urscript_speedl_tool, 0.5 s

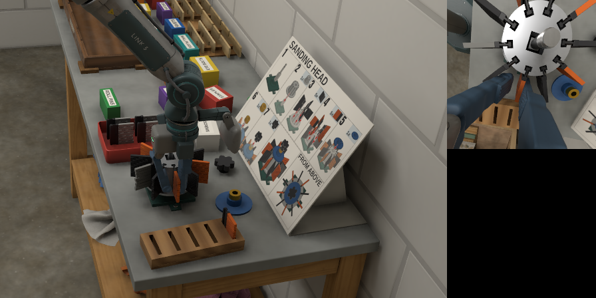R -22 923 1232, 0 100 0, 96 0 28, 17. Camera 993, 5 55 83, 100 -8 0

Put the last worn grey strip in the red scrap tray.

speedl(in_tool([0.001, 0.003, -0.099, 0.00, 0.00, 0.05]), a=5)
rq_move(207)
